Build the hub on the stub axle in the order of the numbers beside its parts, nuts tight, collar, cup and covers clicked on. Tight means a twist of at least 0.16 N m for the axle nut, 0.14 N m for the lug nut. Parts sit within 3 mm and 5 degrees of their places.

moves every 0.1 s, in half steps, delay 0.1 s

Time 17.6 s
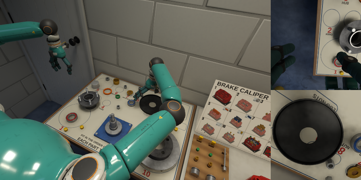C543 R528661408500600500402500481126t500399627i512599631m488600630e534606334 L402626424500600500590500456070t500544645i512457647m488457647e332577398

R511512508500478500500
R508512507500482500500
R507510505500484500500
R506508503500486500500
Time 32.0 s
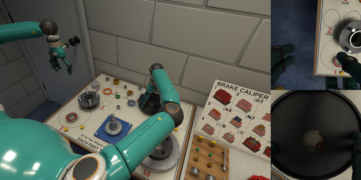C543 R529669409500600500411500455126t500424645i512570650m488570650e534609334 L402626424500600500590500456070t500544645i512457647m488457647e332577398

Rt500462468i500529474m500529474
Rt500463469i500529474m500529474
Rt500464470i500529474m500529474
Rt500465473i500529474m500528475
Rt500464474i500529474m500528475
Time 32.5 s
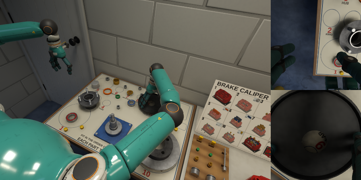C543 R529669409500600500411500455126t500425642i512571650m488570650e534609334 L402626424500600500590500456070t500544645i512457647m488457647e332577398

Rt500463474i500527475m500527475
Rt500462473i500527475m500527475
Rt500461473i500527475m500527475
Rt500461472i500527475m500527475
Rt500460471i500527475m500527475
Rt500460470i500527475m500527475
Rt500459470i500527475m500527475
Ri500527475m500528475
Ri500529474m500528475
Ri500529474m500528475
Ri500529474m500528475
Ri500529474m500528475
Ri500529474m500528475
Ri500529474m500528475
Ri500529474m500528475
R499492498i500529474m500528475
R497474499i500529474m500528475
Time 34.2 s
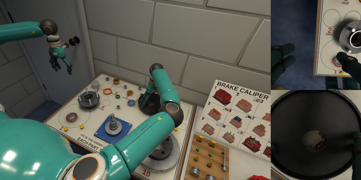C543 R529669409500600500411500455126t500424642i512570650m488570650e534609334 L402626424500600500590500456070t500544645i512457647m488457647e332577398

R492454497i500529474m500528475
R475440491i500529474m500528475
R459434481t500460470i500529474m500528475
R446432479500502500500i500529474m500528475
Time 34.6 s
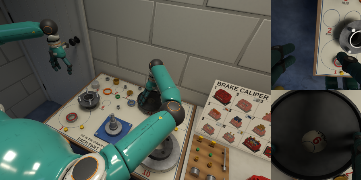C543 R527661408500600500411500455126t500424642i512570650m488570650e534605333 L402626424500600500590500456070t500544645i512457647m488457647e332577398

R441436477t500461470i500529474m500528475
R438436476i500529474m500530474e498464496
R437438474t500461470i500529474m500530474e495460498
R434440473500502500500i500529474m500528475
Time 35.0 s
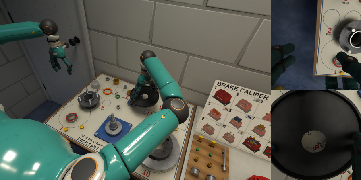C543 R514647402500600500410500456126t500424642i512570650m488569650e535598332 L402626424500600500590500456070t500544645i512457647m488457647e333578398

R432446473i500529474m500530474
R429456472i500529474m500530474
R424460472i500529474m500530474
R421472469500502500500i500529474m500530474
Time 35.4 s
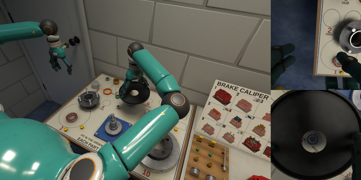C543 R499636396500600500410500457126t500424642i512570650m488569650e533592332 L402626424500600500590500456070t500544645i512457647m488457647e332577398

R418480468i500529474m500530474
R416488469i500529474m500530474
R415494468i500529474m500530474e476486519
R415498468500502500500i500529474m500528475e473484521
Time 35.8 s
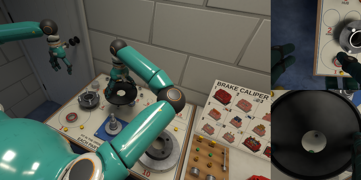C543 R481631389500600501409500458126t500424642i512570650m488570650e529590335 L402626424500600500590500456070t500544645i512457647m488457647e332577398

R417496467i500529474m500528475e468488526
R421494469t500461471i500529474m500528475e467484524
R429498472498502501500i500529474m500528475
R446498479i500529474m500528475
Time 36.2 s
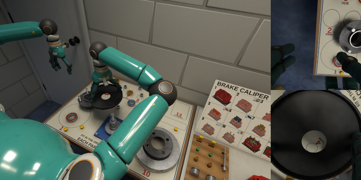C543 R462631382500600501409500459126t500424642i512570650m488570650e523586340 L402625424500600500590500456070t500544645i512457647m488457647e332577398

R463498485t500461470i500529474m500530474
R480498492i500529474m500530474
Ri500529474m500530474
Rt500460469i500529474m500530474
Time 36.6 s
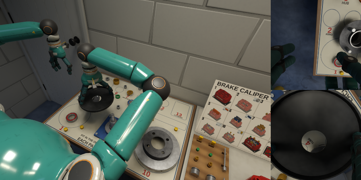C543 R454632378500600500408500460126t500424642i512570650m488569650e518585344 L402626424500600500590500456070t500544645i512457647m488457647e333577398

Ri500529474m500530474
Ri500529474m500530474
Rt500460469i500529474m500528475
Ri500529474m500528475
Rt500461470i500529474m500528475
Ri500529474m500528475
Ri500529474m500528475
Rt500461471i500529474m500530474
Ri500529474m500530474
R500496500i500529474m500530474
Ri500529474m500530474
Ri500529474m500530474
Ri500529474m500530474
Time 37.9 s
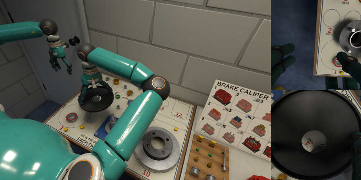C543 R454631378500600500409500460126t500424642i512570650m488570650e518585344 L402626424500600500590500456070t500544645i512457647m488457647e332577398

Ri500529474m500530474
Ri500529474m500530474
Rt500461470i500529474m500530474
Ri500529474m500529474
Ri500529474m500529474
Rt500461470i500529474m500530474
Ri500529474m500530474
Rt500460470i500529474m500530474
Ri500529474m500529474
Ri500529474m500530474
Ri500529474m500530474
Ri500529474m500530474
Rt500461469i500529474m500530474
Ri500529474m500530474 B500499500
Ri500529474m500530474 B499498500
Rt500461470i500529474m500530474 B499497500
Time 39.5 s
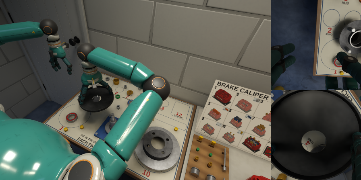C543 R454631378500600500409500460126t500424642i512570650m488569650e518585343 L402626424500600500590500456070t500544645i512457647m488457647e333577398

Ri500529474m500530474 B499495500
Rt500461470i500529474m500530474 B499494500
Ri500529474m500529474 B498493500
Ri500529474m500529474 B498492500
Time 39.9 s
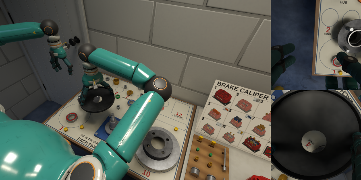C543 R455631377500600500409500460126t500424643i512570650m488569650e520585342 L404626423500600500590500456070t500544645i512457647m488457647e334577397

Ri500529474m500530474 B498491500
Ri500529474m500530474 B498491500
Ri500529474m500530474 B498491500
Rt500461470i500529474m500530474 B497490500
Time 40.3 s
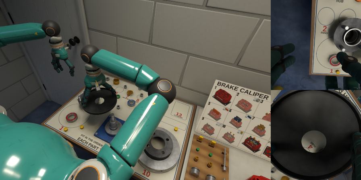C543 R458631374500600500409500460126t500424642i512570650m488569650e523585340 L407626420500600500590500456070t500544645i512457647m488457647e337577394

Ri500529474m500530474 B497490500
Ri500529474m500530474 B498490500
Rt500461470i500529474m500530474 B498491500
Ri500529474m500530474 B498491500
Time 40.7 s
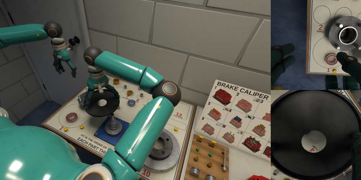C543 R462631371500600500409500460126t500424642i512570650m488569650e526585337 L410626417500600500590500456070t500544645i512457647m488457647e341577391

Ri500529474m500530474 B498492500
Rt500461470i500529474m500530474 B498493500
Ri500529474m500530474 B498494500
Ri500529474m500530474 B499495500
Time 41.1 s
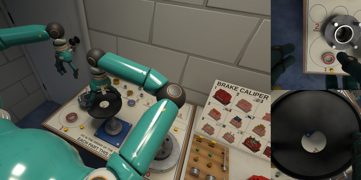C543 R465631369500600500409500460126t500424641i512570650m488569650e529585334 L413626415500600500590500456070t500544645i512457647m488457647e343577389

Ri500529474m500530474 B499496500
Rt500461470i500529474m500530474 B500497500
Ri500529474m500530474
Ri500529474m500530474 B499496500
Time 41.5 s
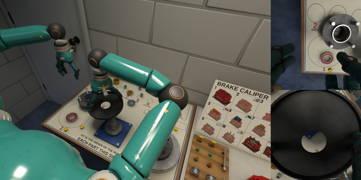C543 R466631368500600500409500460126t500424641i512570650m488569650e531585333 L415626414500600500590500456070t500544645i512457647m488457647e345577388

Ri500529474m500530474 B497490500
Rt500461470i500529474m500530474 B495482500
Ri500529474m500529474 B494477500
Ri500529474m500529474 B495479500
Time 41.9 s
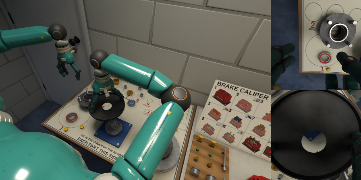C543 R469631365500600500409500460126t500424641i512570650m488569650e534585330 L417626411500600500590500456070t500544645i512457647m488457647e348577385

Ri500529474m500530474 B497486500
Rt500461470i500529474m500530474
Ri500529474m500530474
Ri500529474m500529474
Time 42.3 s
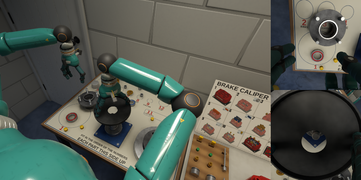C543 R475631361499600500409499460126t500424641i512570650m488569650e539585326 L424625407500600500590500456070t500544645i512457647m488457647e354577381

Ri500529474m500529474
Rt500460470i500529474m500529474
Ri500529474m500530474
Ri500529474m500530474
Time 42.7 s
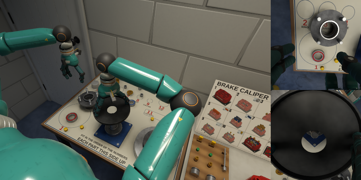C543 R474631361500600500409500460126t500424641i512570650m488569650e539585326 L423626407500600500590500456070t500544645i512457647m488457647e353577381

Ri500529474m500530474
Ri500529474m500530474
Rt500461469i500529474m500530474
R500500500t500461470i500529474m500530474
Ri500529474m500529474
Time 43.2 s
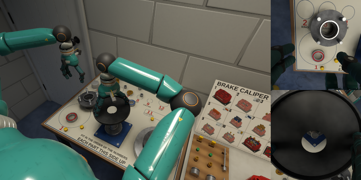C543 R474631361500600500409500460126t500424642i512570650m488569650e539585326 L423626407500600500590500456070t500544645i512457647m488457647e353577381

Ri500529474m500530474
Ri500529474m500530474
Ri500529474m500530474
Ri500529474m500530474
Ri500529474m500530474
Rt500461471i500529474m500530474
Ri500529474m500530474
Ri500529474m500530474
Ri500529474m500529474
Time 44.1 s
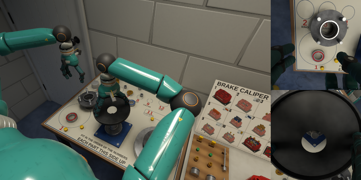C543 R474632361500600500409500460126t500424643i512570650m488569650e539586326 L423626407500600500590500456070t500544645i512457647m488457647e353577381

Ri500529474m500529474
R500500500i500529474m500529474
R501514497499500503500t500462470i500529474m500529474
R501530497497500506500i500529474m500529474
R501546497t500462471i500529474m500529474
R499556498i500529474m500529474
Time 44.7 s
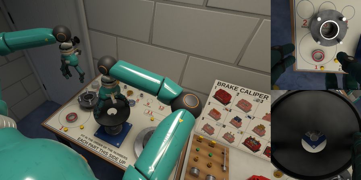C543 R474634361498600499409498460126t500424642i512570650m488569650e540588326 L423626407500600500590500456070t500544645i512457647m488457647e353577381

R500564500t500462471i500529474m500530474
R500568500i500529474m500530474
R500566500i500529474m500530474e507528501
R500558500i500529474m500529474e502526504
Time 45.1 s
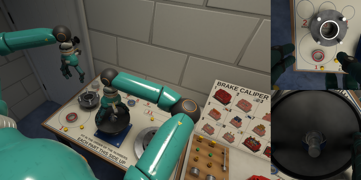C543 R474648361497600498409496460126t500424641i512570650m488569650e542597327 L423626407500600500590500456070t500544645i512457647m488457647e353577381

R500542500t500462472i500529474m500529474e503520501
R499532498i500529474m500529474e499520503
R500524500i500529474m500529474e499516503
R501524497t500462472i500529474m500530474e499516503
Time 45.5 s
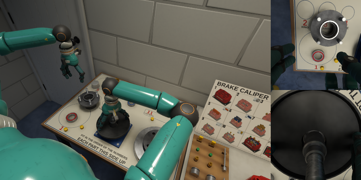C543 R474659361497600498409496460126t500424641i512570650m488569650e542601328 L423625407500600500590500456070t500544645i512457647m488457647e353577381

R500508500i500529474m500530474e498504501
Ri500529474m500530474e498500501
R500498500i500529474m500530474
Rt500474486i500508490m500508490
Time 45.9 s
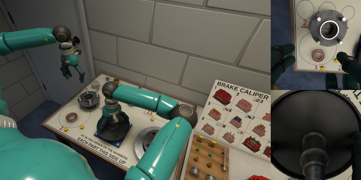C543 R474664360497600498409496459126t500424642i512570650m488569650e543604328 L423626407500600500590500456070t500544645i512457647m488457647e353578381

Rt500493500i500501495m500502495
Rt500500503i500501496m500501496
Rt500510503i500500499m500501499
Rt500509502
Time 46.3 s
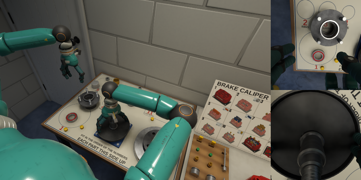C543 R474664360496600498409496459126t500420643i512569646m488569646e543604328 L422625407500600500590500456070t500544645i512457647m488457647e353578381

Rt500507501
Ri500498501
Rt500509503i500492502m500492502
Rt500502500i500499500m500499500
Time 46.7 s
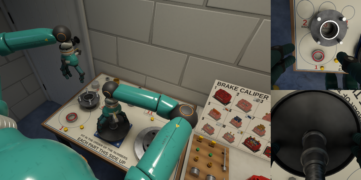C543 R474663361497600498409496460120t500430646i512567647m488568647e543604328 L423626407500600500590500456070t500544645i512457647m488457647e353578381

Rt500507502i500495501m500495501
Rt500498498i500504499m500503499
Rt500498499
hold
R500496500 L504500503500498500500
R502474499 L524500519500486500500
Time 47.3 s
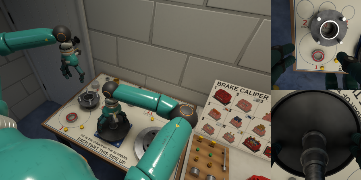C543 R474663360497600498409496460117t500433646i512567647m488566647e543604328 L423626407500600500590500456070t500544645i512457647m488457647e353578381

R508448498500502500500 L546500541500470500500
R522424491500506500500 L570500560500456500500
R535408484500508500500e524446469 L586504574500446500500e603490529
R543402480500508500500e529440460 L591518579500444500500
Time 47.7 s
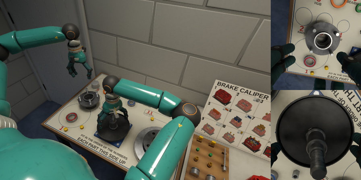C543 R477653360497600499408496462118t500432646i512567647m488567647e544598326 L432626415500600500597500476070t500544645i512457647m488457647e364577386

R551404476500510500500 L586538574503446501500
R562416472499514498500 L570572560503454501500
R574428468499516498500 L552596547502464499500
R586450462500518500500 L539610536502474499500
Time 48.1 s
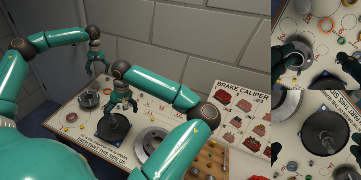C543 R488633354497600499405497469118t500432646i512567647m488567647e552587316 L450635431499600499599501515070t500544645i512457647m488457647e388580391

R597472456499520498500 L530610527502482499500
R602488453499522498500e550498406 L521592518502488499500
R601496456499522498500e544500403 L514564513502492499500
R602500453499522498500e537506402 L507534505
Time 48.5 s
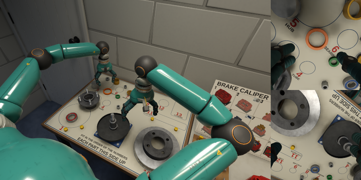C543 R509625346498600500401498484118t500432646i512567647m488567647e563585297 L457657437500600500595501531070t500544645i512457647m488457647e397592394

R600500454499522498500e530506401
R600500454499522498500e520502404 L500500500500498500500
R595500457501520497500
R575500467501516497500
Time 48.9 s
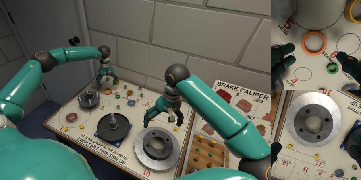C543 R531625335498600500400498501118t500432646i512567647m488567647e570586274 L458662438500600500594500533070t500544645i512457647m488457647e398595394

R551500478499512498500
R526500489
hold
R500500500
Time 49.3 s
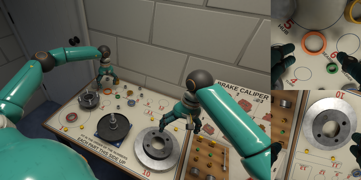C543 R543625330499600500401499510118t500432646i512567647m488567647e571587263 L458662438500600500594500533070t500544645i512457647m488457647e398595394

hold
hold
Rt500499500i500501500m500501500
Rt500496500i500503500m500504500
Rt500494500i500505500m500506500
Rt500494500i500506500m500506500
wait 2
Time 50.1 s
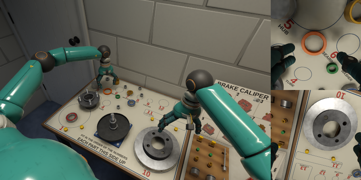C543 R544625330500600500401500510126t500425646i512574646m488574646e571587264 L458662438500600500594500533070t500544645i512457647m488457647e398595394

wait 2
L496528497
L494556497
L495564498
L499552498t500496500i500504500m500504500
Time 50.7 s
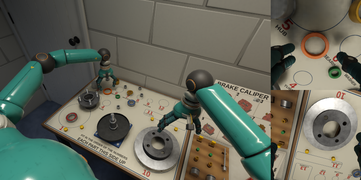C543 R544625330500600500401500510126t500425646i512574646m488574647e571587264 L457668438499600500594501533070t500544645i512457647m488457647e398598395

L500530500t500495500i500505500m500505500
L500512500t500495500
Lt500495500i500505500m500505500
Lt500495500i500505500m500505500
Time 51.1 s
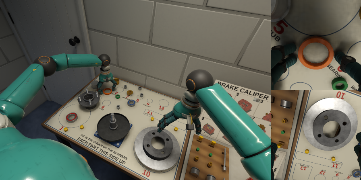C543 R544625330500600500401500510126t500425646i512574647m488574647e571586264 L457675438499600500594501533064t500540645i512460647m488460647e398601395

Lt500495500i500505500m500505500
L503504501501500497500t500495500i500505500m500505500
Lt500499500i500505500m500505500
L500504500t500501500i500501500
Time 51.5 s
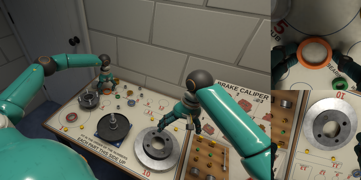C543 R544625330500600500401500510126t500425646i512574646m488574647e571587264 L457675437499600500594501533056t500535646i512462647m488462647e398601395

Lt500494499i500504500
Lt500486497i500509499m500508499
Lt500481495i500513498m500513498
Lt500483496
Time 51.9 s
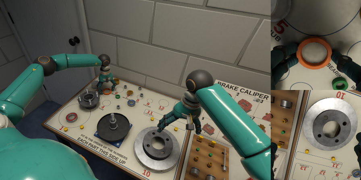C543 R544625330500600500401500510126t500425646i512574647m488574647e571587264 L457675437500600500594500533054t500533645i512462647m488463647e398601395

Rt500504500i500495500m500496500 L503500501i500515497m500515497
Rt500512500i500488500m500488500 L502476499t500484496
Ri500488500m500488500 L503444496i500515498m500514498
R500500500t500510499i500489499m500489499 L502410490t500483496i500514498e492446493
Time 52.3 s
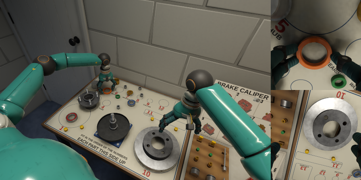C543 R544625330500600500401500510117t500432646i512566647m488566647e571587264 L457671437500600500594500533053t500533645i512463646m488464646e397600395

Rt500507500i500489500m500489500 L503392480
Rt500506500i500488500m500489500 L507386469
Rt500506500i500488500m500488500 L510394454
Rt500506500i500488498m500488499 L516414431498498501500
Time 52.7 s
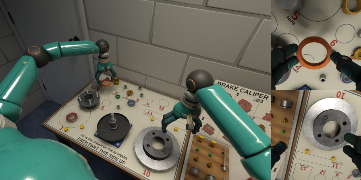C543 R544625330500600500401500510094t500442646i512552647m488553647e571587264 L459648432501600501594499533053t500533645i512463646m488464646e395588393

Rt500507500i500488493m500488494 L522442407498496501500
Rt500508499i500487487m500488488 L526472394500496500500
Rt500509499i500489486m500488485 L528490386500496500500
Rt500509495i500496493m500496493 L527500384498496501500e508474489
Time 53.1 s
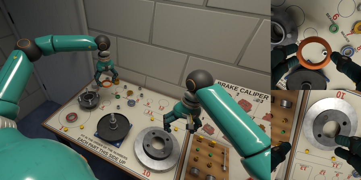C543 R544625330500600500401500510069t500450645i512536637m488536639e571587264 L464637411501600501594499535053t500533645i512463646m488464646e392579390

Rt500510492i500498496m500497495 L527502384
Rt500510488i500499498 L527500384498496501500
Rt500506492 L527500384
Rt500503495 L528500386500496500500
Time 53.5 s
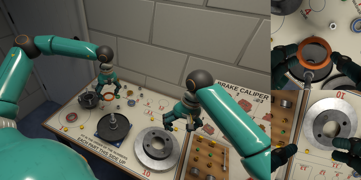C543 R544625330500600500401500510053t500462638i512532631m488532632e571586264 L469637388500600501593500538053t500533645i512463646m488464646e395573388

Rt500502496 L527502391e543474480
Rt500503497m500501500 L522502412498498501500
Rt500503501i500497499m500497499 L515500438498498501500
Rt500500501i500501500m500500499 L508500469
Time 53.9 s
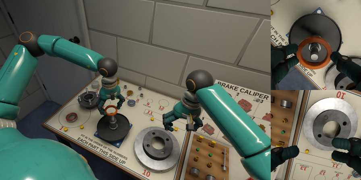C543 R544625330500600500401500510048t500466630i512531630m488532631e571586264 L476637364500600501592500540053t500533645i512463646m488464646e404568384

Rt500502499i500499500m500499499
Rt500500497i500501500m500501500
Ri500501500
L501502502
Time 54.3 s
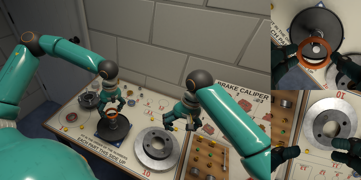C543 R544625330500600500401500510046t500468630i512531630m488531630e571586264 L476637361500600500592500540053t500533645i512463646m488464646e406568383

L503516505
L504534507
L503552505
L501564502
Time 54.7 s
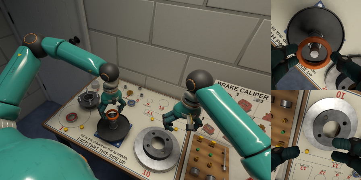C543 R544625330500600500401500510047t500467629i512531630m488531630e571586264 L477641362500600500592500540053t500533645i512463646m488464646e407570384

L500568500
L500566500
L500558500
L500546500499500498500e507518505
